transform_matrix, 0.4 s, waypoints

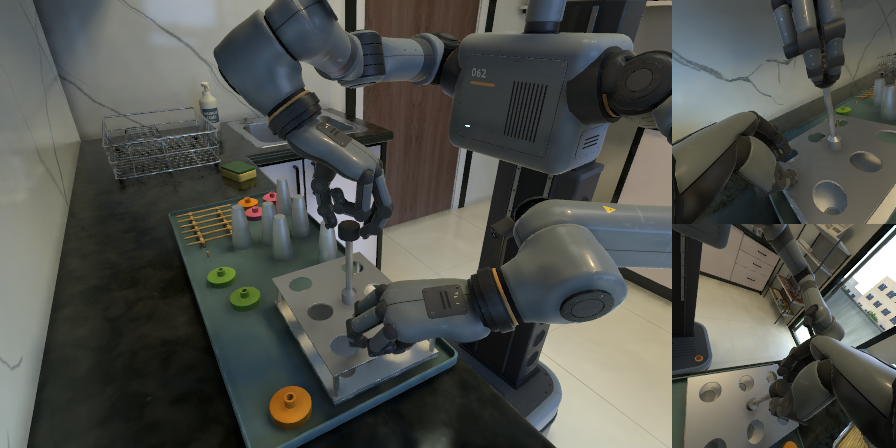R 590 106 192, 0 -1 -100, -61 79 -1, 33, tips 17 22 124, 26 71 125, 6 71 125, -13 40 67. L 614 199 82, 12 -49 -86, -87 36 -33, 22, tips 17 -28 124, 25 -66 125, 6 -67 124, -13 -40 67. Base. Camera 851 463 428, -49 -73 -48, -82 57 -2
right matrix: -0.793 -0.609 0.004 0.590 -0.609 0.793 -0.008 0.106 0.002 -0.009 -1.000 0.192; gripper: 0.033; thumb: 0.017 0.022 0.124; index: 0.026 0.071 0.125; middle: 0.006 0.071 0.125; ring: -0.013 0.040 0.067
left matrix: -0.469 -0.875 0.120 0.614 -0.794 0.358 -0.491 0.199 0.386 -0.326 -0.863 0.082; gripper: 0.022; thumb: 0.017 -0.028 0.124; index: 0.025 -0.066 0.125; middle: 0.006 -0.067 0.124; ring: -0.013 -0.040 0.067
base: 0.000 0.000 0.000

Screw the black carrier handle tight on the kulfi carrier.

right matrix: -0.793 -0.609 0.003 0.591 -0.609 0.793 -0.009 0.107 0.003 -0.009 -1.000 0.189; gripper: 0.021; thumb: 0.017 0.024 0.124; index: 0.024 0.062 0.125; middle: 0.006 0.062 0.125
left matrix: -0.468 -0.876 0.117 0.614 -0.794 0.359 -0.490 0.199 0.387 -0.323 -0.864 0.076; gripper: 0.028; thumb: 0.014 -0.023 0.124; ring: -0.013 -0.041 0.067
